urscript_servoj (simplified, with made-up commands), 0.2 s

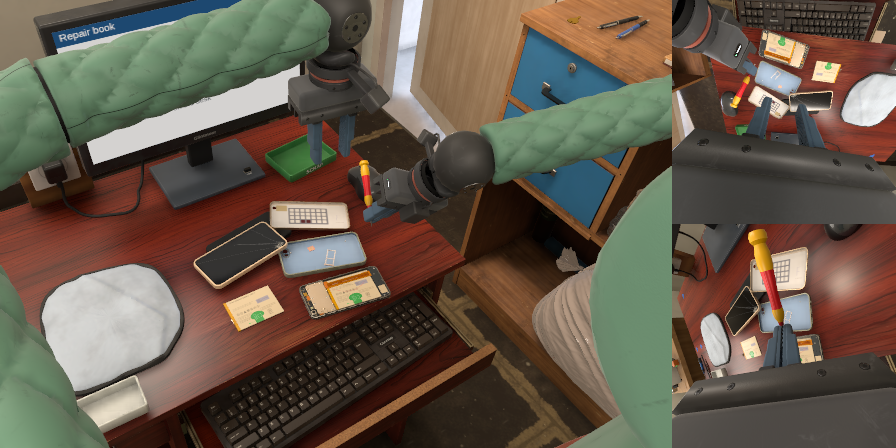R joints 88 67 -110 130 45 -44 98, 660 -247 119, 52 33 -79, -17 -87 -47, 1. L joints 91 14 -88 102 91 -92 81, 672 -165 279, 0 0 -100, 12 99 0, 35. Torso joints 663. Base. Camera 95 211 824, 58 -40 -71, -53 -85 4
right: servoj([1.5278, 1.1769, -1.9236, 2.2694, 0.7903, -0.7679, 1.7176])
right: rq_move(253)
left: servoj([1.5850, 0.2437, -1.5283, 1.7726, 1.5872, -1.6073, 1.4125])
left: rq_move(175)
set_torso([0.663])
set_base([0.000, 0.000, 0.0000])

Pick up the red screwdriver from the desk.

right: servoj([1.4644, 1.2135, -1.9084, 2.2641, 0.5950, -0.5394, 1.6132])
right: rq_move(255)
left: servoj([1.5863, 0.2424, -1.5307, 1.7741, 1.5811, -1.6075, 1.4149])
set_base([0.000, 0.000, -0.0001])
